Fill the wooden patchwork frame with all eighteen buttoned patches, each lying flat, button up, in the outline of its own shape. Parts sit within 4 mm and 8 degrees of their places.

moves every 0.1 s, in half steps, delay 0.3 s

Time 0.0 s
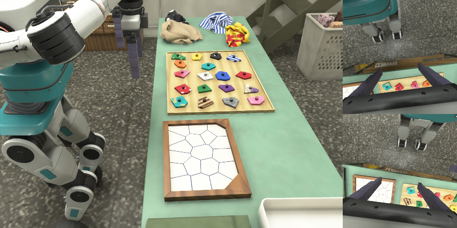C540 R470611444500600500498500600128e442556375 L449615505500600500498500600128e435565577

hold
R492500487
R478500465
R463500444
R453500427
R447500421
R446500420
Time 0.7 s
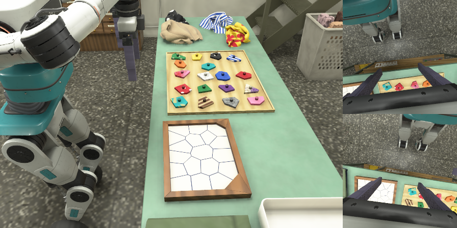C540 R464612435500600500498500600128e438557368 L449615505500600500498500600128e435565577

R447500418e431514431
R445498417
R444498418
R447500418
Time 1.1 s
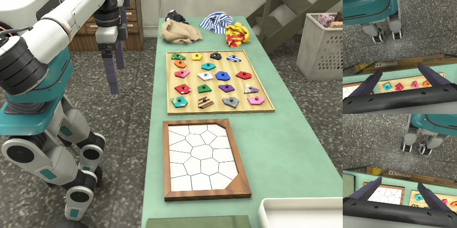C540 R453611417501600501498499600128e425561352 L449615505500600500498500600128e435565577

R453500427
R460500439
R474500460
hold
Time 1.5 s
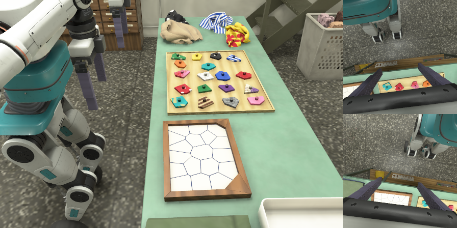C540 R442611401501600501498499600128e407567340 L449615505500600500498500600128e435565577

R499500497
hold
hold
R500494500e498492499 L500494500
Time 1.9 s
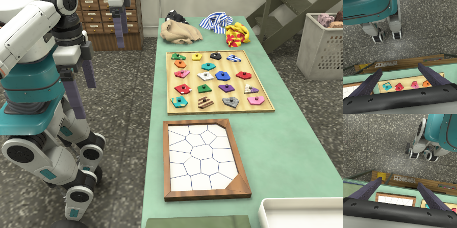C540 R440611397500600500498500600128e401569337 L449615505500600500498500600128e435565577

R500480500e498476499 L500480500e500480500
R500464500e500462500 L500464500e500464500
R500456500e500456500 L500456500e500456500
R500456500e500456500 L500456500e500456500
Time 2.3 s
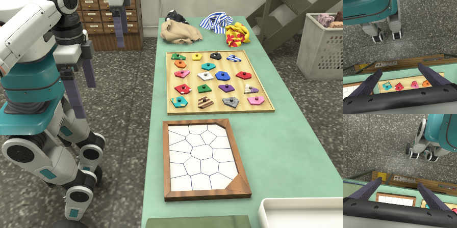C540 R440609397500600500498500600128e401567337 L450613505500600500498500600128e435563577

R500462500e500460500 L500464500e500462500
R500478500e500476500 L500478500e500476500
hold
L500500500
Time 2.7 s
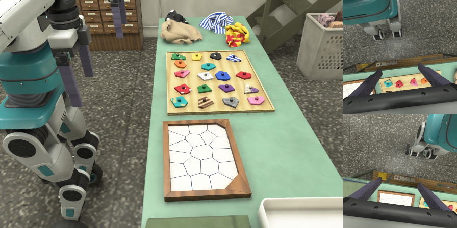C540 R440600397500600500498500600128e401558337 L450604505500600500498500600128e435554577

hold
hold
hold
B500500494
B500500483
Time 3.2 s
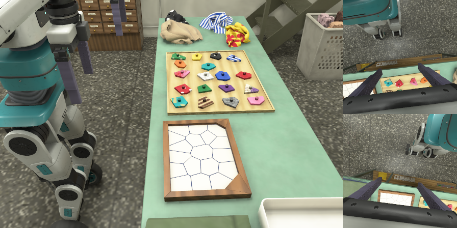C540 R440599397500600500498500600128e401557337 L449603505500600500498500600128e435553577

B500500471
R498500499 B500500460
R498500499 L499500497 B500500450
R498500499 B500500441
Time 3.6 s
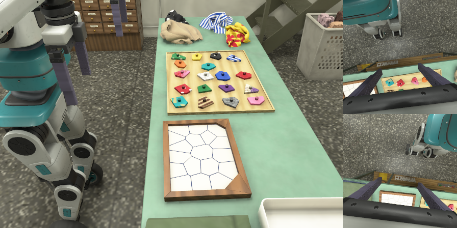C540 R435599392500600500504500600128e395557336 L452603500500600500504500600128e440553574

B500500434
R498500499 B500500429
B500500425
B500500423
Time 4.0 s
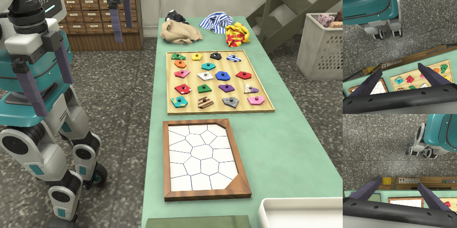C540 R419599380500600500523500597128e371557332 L455603483500600500523500597128e457553559

B500500424
B500500426
B500500430
B500500436
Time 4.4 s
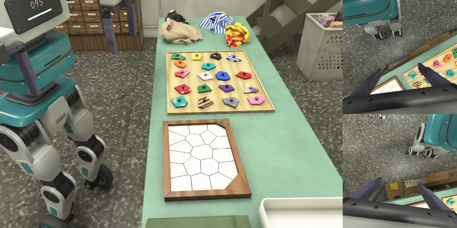C540 R399599371500600500542500591128e339557334 L456603464500600500542500591128e475553535

B500500443
B500500452
B500500462
B500500474
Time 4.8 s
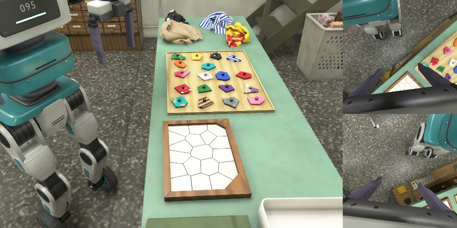C540 R379599365500600500559500581128e312557342 L453603446500600500559500581128e485553511

R503500499 L502500501 B500500486
B503500497
B511500507
R503500499 B524500515
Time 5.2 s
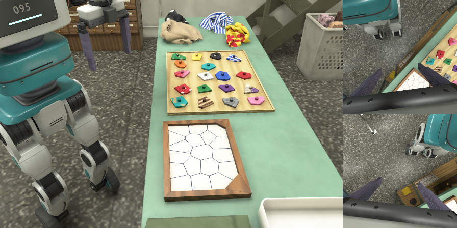C540 R370599364500600500566500575128e301557347 L450603438500600500566500575128e488553501

L504502498 B538501522
B549501528
B556502533
L502500501 B560502536
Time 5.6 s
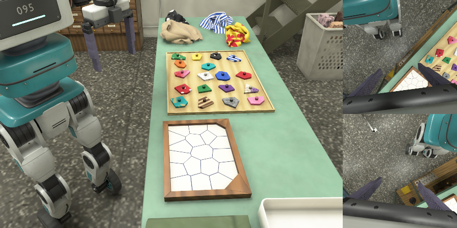C540 R385599357500600500562500579128e314557338 L461603435500600500562500578128e494553500

R502500501 B561502537
B559502535
B553502532
B544501527
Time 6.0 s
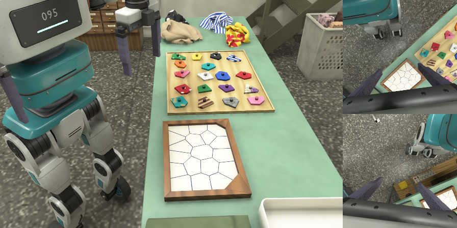C540 R418599344500600500553500585128e349557317 L486603430500600500553500585128e511553498

B533501520
B521500512
R494498501
hold
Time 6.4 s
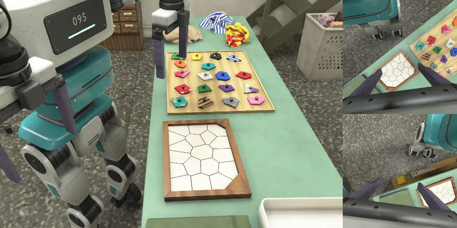C540 R442599337500600500547500589128e378557304 L503603427500600500547500589128e524553498

L496498499
hold
hold
hold
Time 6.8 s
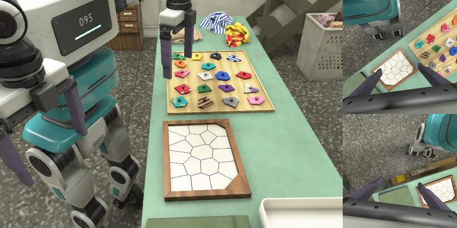C540 R442599337500600500546500589128e380557303 L502603427500600500546500589128e525553497

hold
L509514526500504500462
L521530555500510500500
L531542582500516500500
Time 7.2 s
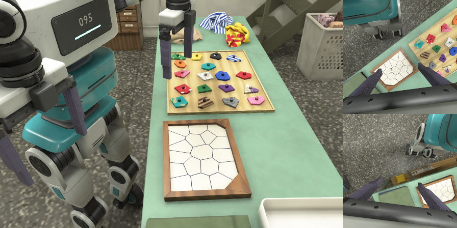C540 R442599337500600500546500589128e380557303 L503603427500600500546500589128e525553497

L537550598500520500500
L539556609500520500500
L540558612501520498500
L539558609503520499500
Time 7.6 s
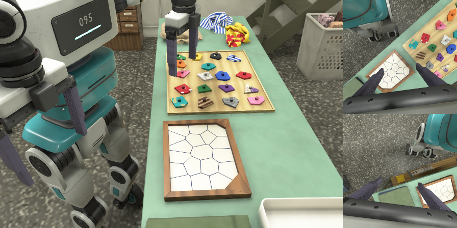C540 R442599337500600500546500589128e380557303 L509612443500600499556501583093e520561516

L539556609503520499500
L541556607501520498500
L541556610501522498500
L541556610501522498500
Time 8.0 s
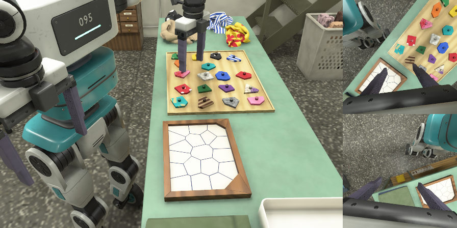C540 R442599337500600500546500589128e380557303 L519626471500600499569501572090e504567541

L542556609501520498500
L542556609501520498500
L539558609501522498500e449496526
L541558607501522498500e462500517
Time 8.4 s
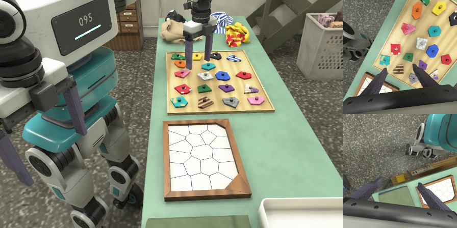C540 R442599337500600500546500589128e380557303 L528639495500600499580501560090e485567555

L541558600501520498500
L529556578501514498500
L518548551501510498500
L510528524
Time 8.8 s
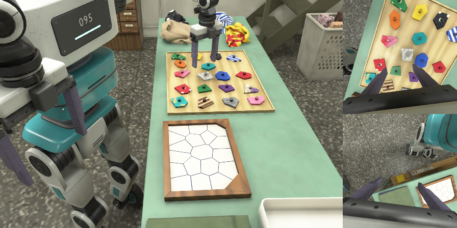C540 R442599337500600500546500589128e380557303 L535650515500600499587501549090e476566559

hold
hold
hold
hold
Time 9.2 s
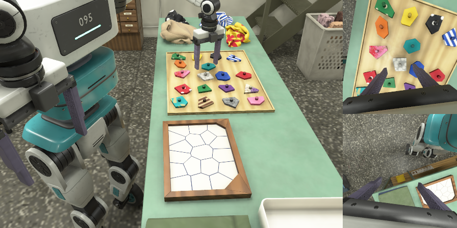C540 R442599337500600500546500589128e380557303 L538657522500600500589500545090e476565559

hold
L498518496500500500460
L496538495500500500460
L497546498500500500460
